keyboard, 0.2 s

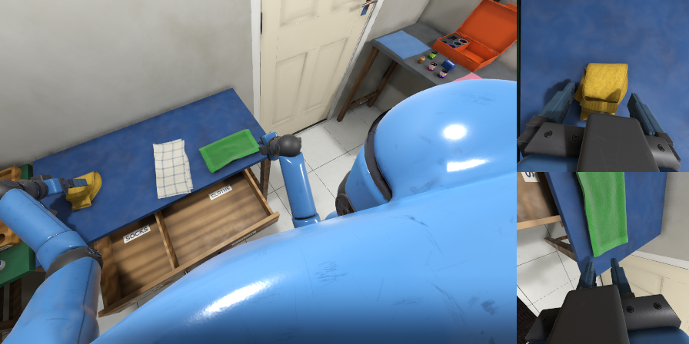R 20 665 475, -32 77 56, -38 -64 67, 28. L -718 683 303, -16 86 49, 95 0 31, 94. Base. Camera 1543, 0 88 47, 100 0 0

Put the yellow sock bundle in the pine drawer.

L> a2 f17
